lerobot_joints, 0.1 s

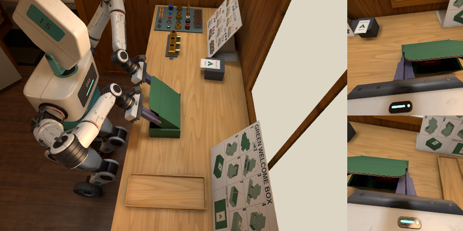R joints 127 36 -106 129 -106 74 94, 479 -99 129, 68 6 -73, 6 -100 -2, 2. L joints 147 23 -123 130 -96 64 109, 460 107 129, 68 6 -73, 11 -99 2, 2. Torso joints 245. Base. Camera 595 -702 1029, -4 58 -81, 99 11 2
{"right_j1.pos": 127.4, "right_j2.pos": 35.7, "right_j3.pos": -106.4, "right_j4.pos": 128.6, "right_j5.pos": -106.3, "right_j6.pos": 74.4, "right_j7.pos": 93.9, "right_grip.pos": 2, "left_j1.pos": 147.3, "left_j2.pos": 23.4, "left_j3.pos": -123.1, "left_j4.pos": 129.8, "left_j5.pos": -96.2, "left_j6.pos": 64.0, "left_j7.pos": 109.4, "left_grip.pos": 2, "t1.pos": 245.4, "forward.pos": 0.0, "left.pos": 0.0, "turn_left.pos": 0.0}

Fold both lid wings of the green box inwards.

{"right_j1.pos": 127.3, "right_j2.pos": 35.4, "right_j3.pos": -106.4, "right_j4.pos": 128.7, "right_j5.pos": -106.4, "right_j6.pos": 74.4, "right_j7.pos": 94.1, "right_grip.pos": 16, "left_j1.pos": 147.3, "left_j2.pos": 23.5, "left_j3.pos": -123.1, "left_j4.pos": 129.8, "left_j5.pos": -96.2, "left_j6.pos": 64.0, "left_j7.pos": 109.4, "left_grip.pos": 0, "t1.pos": 245.3, "forward.pos": 0.0, "left.pos": 0.0, "turn_left.pos": 0.0}
